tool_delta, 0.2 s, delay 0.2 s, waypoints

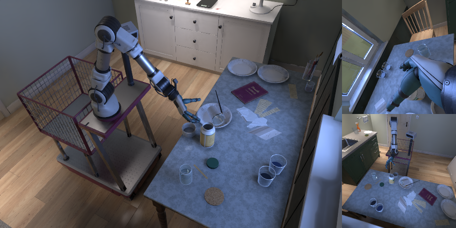R 90 994 999, 93 36 6, -9 40 -91, 96, tips 15 -12 123, 21 106 124, 4 106 125, -13 107 122. Camera 2028, -4 71 70, 100 6 0

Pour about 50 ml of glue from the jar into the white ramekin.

R387530535471486482500t500500500r500500500
